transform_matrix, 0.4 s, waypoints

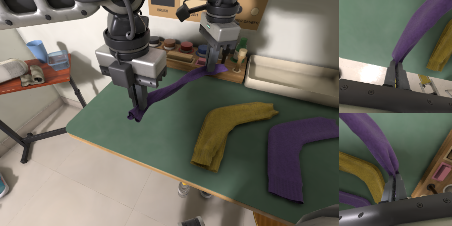R 477 -233 897, 0 0 -100, 100 -4 0, 4. L 380 -24 898, 0 0 -100, -59 -80 0, 4. Base. Head -15 48. Camera 116 -20 1149, 65 -17 -74, -26 -97 0
right matrix: 0.041 0.999 0.000 0.477 0.999 -0.041 -0.001 -0.233 -0.001 0.000 -1.000 0.897; gripper: 0.004
left matrix: 0.805 -0.594 -0.004 0.380 -0.594 -0.805 0.003 -0.024 -0.005 0.000 -1.000 0.898; gripper: 0.004
base: 0.000 0.000 0.000
head: -0.261 0.839

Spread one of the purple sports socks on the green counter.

right matrix: 0.041 0.999 -0.001 0.477 0.999 -0.041 -0.002 -0.233 -0.002 -0.001 -1.000 0.904; gripper: 0.006
left matrix: 0.808 -0.589 -0.003 0.380 -0.589 -0.808 0.008 -0.023 -0.007 -0.005 -1.000 0.905; gripper: 0.006
